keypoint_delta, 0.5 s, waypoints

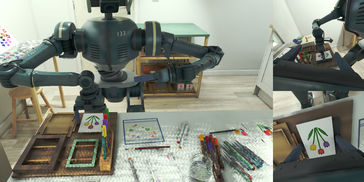R -205 569 766, 0 100 0, 100 0 5, 110. L 5 365 772, -99 15 -4, 3 45 89, 110. Base. Camera 601, 0 48 88, 100 0 0

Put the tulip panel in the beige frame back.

R501501500508500500488501499 L500500500
